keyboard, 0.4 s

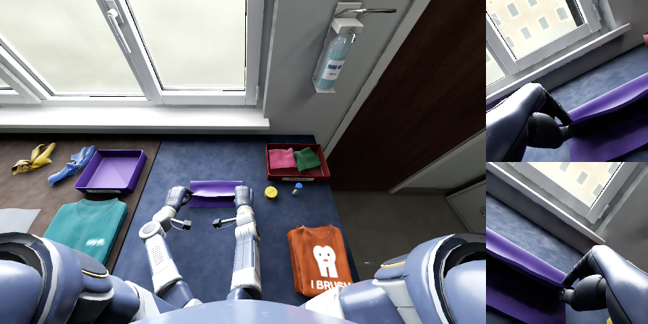R -21 718 340, -11 86 51, 0 -51 86, 0, tips 15 38 126, 16 53 126, 6 45 63, -10 43 56, -22 42 51. L -231 717 337, 24 83 50, 1 51 -86, 0, tips 13 -41 125, 17 -53 126, 6 -45 63, -10 -43 56, -22 -42 51. Base. Head 0 54. Camera 755, 0 81 58, 100 0 0

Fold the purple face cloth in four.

R> d2 f5 s29 i3 L> d1 f5 s29 i2
